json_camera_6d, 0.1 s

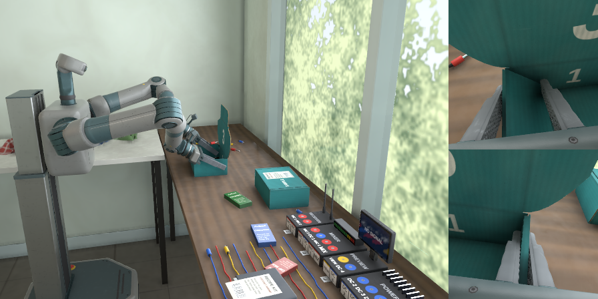R -8 79 1797, 86 41 29, 17 30 -94, 10. L -50 8 1988, 78 56 29, 17 25 -95, 57. Base. Camera 655, -1 -95 -30
{"right": {"position": [-0.008, 0.079, 1.797], "rotation": [0.476, -0.860, -0.184, 0.173, 0.296, -0.939], "gripper": 0.010}, "left": {"position": [-0.050, 0.008, 1.988], "rotation": [0.607, -0.788, -0.099, 0.173, 0.252, -0.952], "gripper": 0.057}, "base": [0.000, 0.000, 0.000]}

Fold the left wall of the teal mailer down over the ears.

{"right": {"position": [-0.008, 0.080, 1.798], "rotation": [0.468, -0.864, -0.184, 0.178, 0.296, -0.938], "gripper": 0.009}, "left": {"position": [-0.051, 0.024, 2.000], "rotation": [0.603, -0.786, -0.137, 0.173, 0.297, -0.939], "gripper": 0.046}, "base": [0.000, 0.000, 0.000]}
